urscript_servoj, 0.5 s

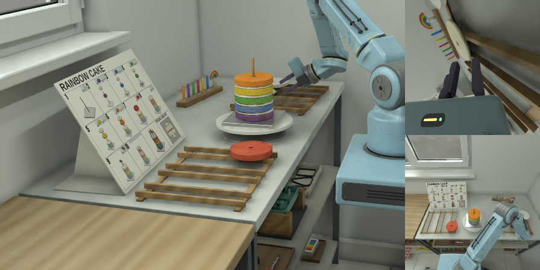R joints 40 51 -30 111 -45 -78 -32, 447 -438 44, 84 -7 -54, -54 8 -84, 24. Torso joints 449. Base. Camera -19 1576 570, 35 -88 -31, -94 -35 -5
servoj([0.7063, 0.8839, -0.5172, 1.9380, -0.7891, -1.3669, -0.5607])
rq_move(170)
set_torso([0.449])
set_base([0.000, 0.000, 0.0000])

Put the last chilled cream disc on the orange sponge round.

servoj([0.6746, 0.9578, -0.4829, 1.8319, -0.7559, -1.3034, -0.5455])
set_base([0.000, 0.000, 0.0001])
